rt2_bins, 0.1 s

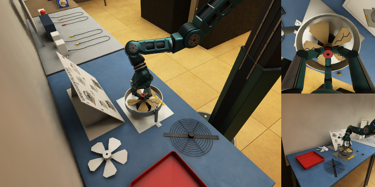R 526 137 101, 0 0 -100, 54 -84 0, 24, tips 0 -20 152, 18 10 152, -17 10 152. Base. Camera 546 717 717, -1 -69 -72, -100 5 -4

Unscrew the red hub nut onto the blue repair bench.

0 129 128 128 129 129 95 210 128 127 128 128 129 128 128 128 128 128 128 128
